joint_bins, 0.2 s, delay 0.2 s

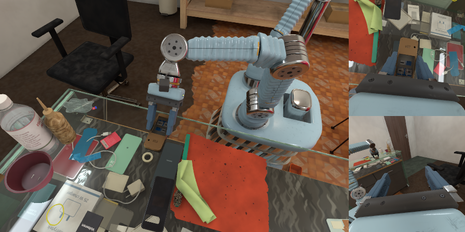R joints -19 -27 -39 107 50 75 90, 359 -305 965, 54 84 -7, 84 -54 -1, 94. L joints 10 -4 -6 87 122 -79 76, 369 578 875, 0 65 -76, 100 0 0, 51. Torso joints 244. Camera 209 888 1369, 21 -58 -79, -95 -32 -2

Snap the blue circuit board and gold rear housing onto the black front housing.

128 128 128 128 128 128 128 255 128 129 128 126 129 127 127 178 128
